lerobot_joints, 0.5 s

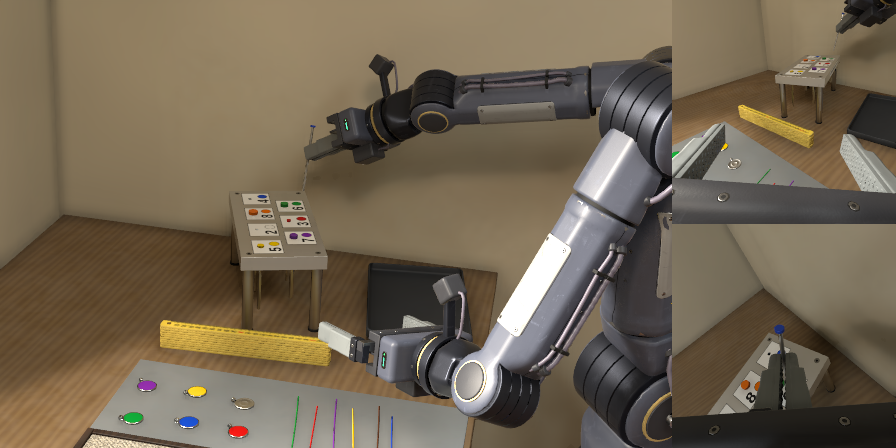R joints -48 54 -22 61 -32 25 59, 686 137 206, 82 24 -52, 9 -95 -30, 3. L joints 70 -8 -7 141 84 76 19, 316 375 140, 97 -17 -17, -20 -97 -15, 110. Torso joints 374. Camera -488 1219 760, 66 -64 -39, -68 -73 6
{"right_j1.pos": -47.9, "right_j2.pos": 53.5, "right_j3.pos": -22.4, "right_j4.pos": 60.8, "right_j5.pos": -31.7, "right_j6.pos": 24.9, "right_j7.pos": 59.3, "right_grip.pos": 3, "left_j1.pos": 70.3, "left_j2.pos": -7.6, "left_j3.pos": -7.2, "left_j4.pos": 140.6, "left_j5.pos": 84.5, "left_j6.pos": 76.2, "left_j7.pos": 19.2, "left_grip.pos": 100, "t1.pos": 374.5}

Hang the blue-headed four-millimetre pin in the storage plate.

{"right_j1.pos": -46.0, "right_j2.pos": 66.5, "right_j3.pos": -21.8, "right_j4.pos": 43.5, "right_j5.pos": -38.0, "right_j6.pos": 26.4, "right_j7.pos": 47.3, "right_grip.pos": 0, "left_j1.pos": 70.3, "left_j2.pos": -7.6, "left_j3.pos": -7.3, "left_j4.pos": 140.6, "left_j5.pos": 84.4, "left_j6.pos": 76.3, "left_j7.pos": 19.2, "left_grip.pos": 100, "t1.pos": 374.6}
